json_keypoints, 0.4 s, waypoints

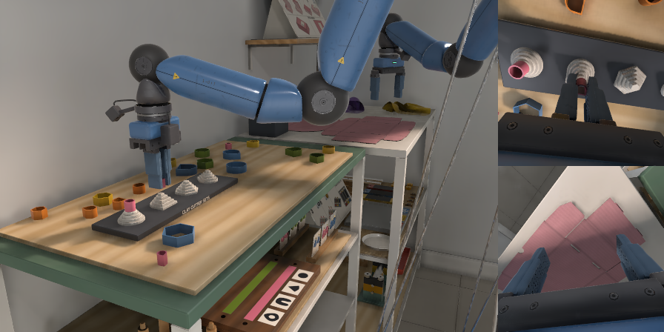R 591 -276 152, 0 0 -100, 0 100 0, 94. L 312 585 75, 0 0 -100, 57 -82 0, 15. Base. Camera -490 789 335, 86 -43 -28, -45 -89 -2
{"right": {"points": [591.0, -276.4, 272.2, 590.9, -333.4, 152.3, 590.9, -219.4, 152.2]}, "left": {"points": [311.7, 585.2, 194.7, 322.1, 570.7, 74.7, 302.0, 599.5, 74.7]}, "base": [0.0, 0.0, 0.000]}

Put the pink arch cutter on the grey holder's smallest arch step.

{"right": {"points": [591.0, -276.4, 272.2, 591.0, -333.5, 152.2, 591.0, -219.5, 152.2]}, "left": {"points": [311.3, 585.8, 192.0, 320.4, 573.4, 72.0, 303.0, 598.2, 72.0]}}
